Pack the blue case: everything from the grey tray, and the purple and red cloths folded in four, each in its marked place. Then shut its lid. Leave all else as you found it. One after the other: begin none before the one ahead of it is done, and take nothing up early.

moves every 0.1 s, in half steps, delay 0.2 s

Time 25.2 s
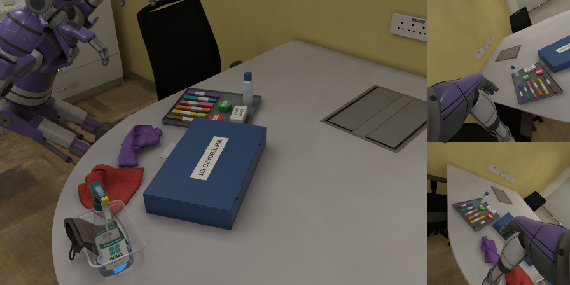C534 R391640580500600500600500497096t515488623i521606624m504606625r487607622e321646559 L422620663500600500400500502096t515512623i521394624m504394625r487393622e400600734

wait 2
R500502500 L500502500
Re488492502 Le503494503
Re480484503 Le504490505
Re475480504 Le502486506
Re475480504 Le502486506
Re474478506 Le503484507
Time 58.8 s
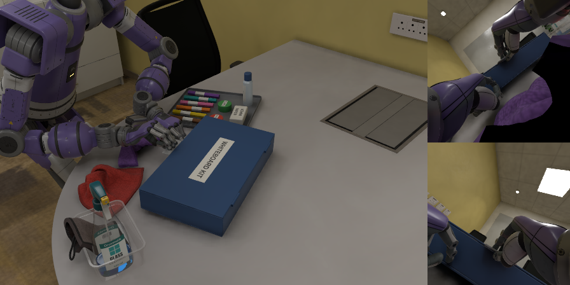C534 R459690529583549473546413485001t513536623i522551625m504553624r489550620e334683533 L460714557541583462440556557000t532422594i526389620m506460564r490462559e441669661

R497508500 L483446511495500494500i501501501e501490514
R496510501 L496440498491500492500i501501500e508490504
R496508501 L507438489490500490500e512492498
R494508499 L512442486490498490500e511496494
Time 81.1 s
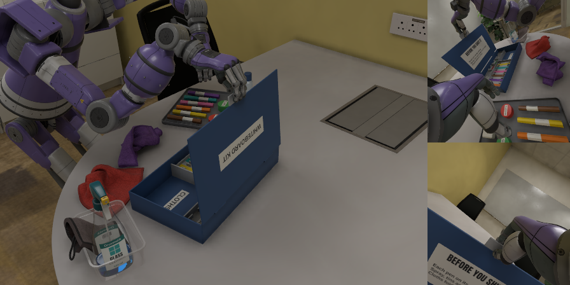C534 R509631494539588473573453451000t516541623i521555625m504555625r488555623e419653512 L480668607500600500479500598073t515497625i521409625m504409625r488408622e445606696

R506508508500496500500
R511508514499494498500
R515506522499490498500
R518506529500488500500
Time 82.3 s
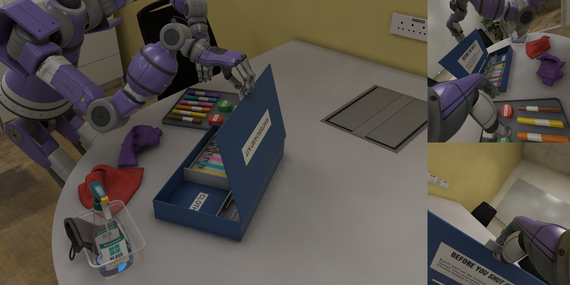C534 R515632504543588481581453465000t515540623i521554625m504554625r488555623e420652512 L480668607500600500479500598073t515497625i521409625m504409625r488408622e445607696

R507498528500490500500t505517494i499493497r501491495
R502496519500494497500
hold
Rt505518493r500493496
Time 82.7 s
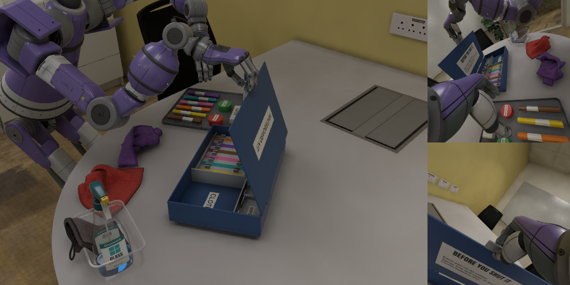C534 R516632509544589485584454472000t515539624i521553624m504554625r488554622e420651511 L480668607500600500479500598073t515497625i521409625m504409625r488408622e445607696

R502498506
R498500504t506521491i500492497m500494497r501492496
R486510498499498496500t506525489i500490496m500493496
R468520492497496493500
R456526499494498487500i499489495
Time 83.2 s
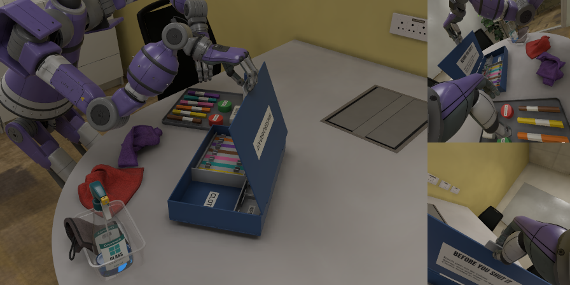C534 R516632509545588486584453473000t515539624i521553625m504554625r488555622e420651511 L480668607500600500479500598073t515497625i521409625m504409625r488408622e445607696

R450526512495500481500t506524489i498488495
R445528521494500477500r501492496
R442530523492500473500
R446526525492502478500i500489496m501492496
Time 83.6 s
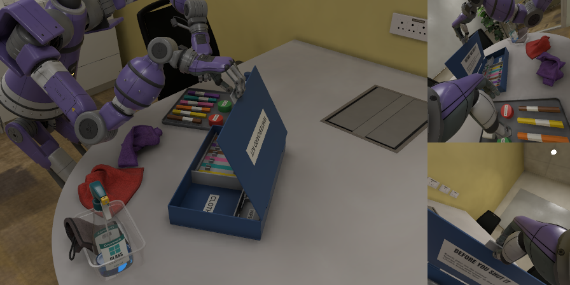C534 R508637508553583484579444476000t515540624i520553625m504554625r488554622e411660508 L480668607500600500479500598073t515497625i521409625m504409625r488408622e445607696

R450522524493502482500
R452512526497502487500
R450508524498502491500
R455498523
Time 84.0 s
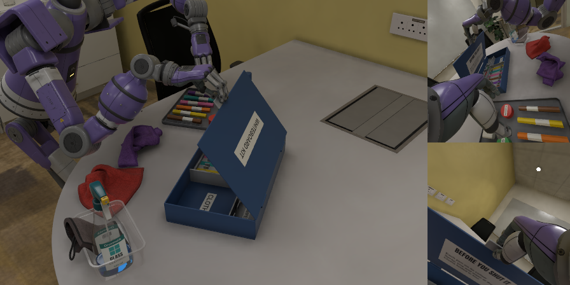C534 R497643512565574480570432479000t516540624i519553625m505554625r488553621e396672510 L480668607500600500479500598073t515497625i521409625m504409625r488408622e445607696

R456498522
R459496523500502500500
R459498523t506525488i501488494m500494496r500496498
R465496520
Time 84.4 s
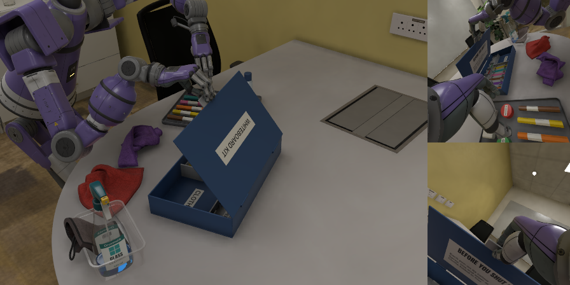C534 R488643517566572479568430478000t516540624i519554625m505553624r489551620e389677512 L480668607500600500479500598073t515497625i521409625m504409625r488408622e445607696

R471496515e487504500
R485496510t504524489i498486494r500498499
hold
hold
